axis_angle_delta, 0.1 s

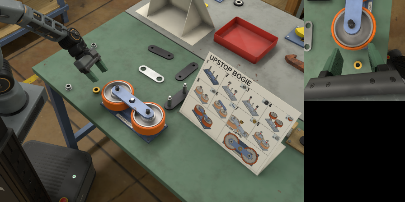R 215 -363 152, -18 -64 -74, -96 28 -1, 56. Base. Camera -725 -828 1229, 61 15 -78, 24 -97 0

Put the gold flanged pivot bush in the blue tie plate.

position: 1.5 3.5 -3.0; rotation: 0.15 -0.09 0.98 4.1
base: 0.0 0.0 0.0
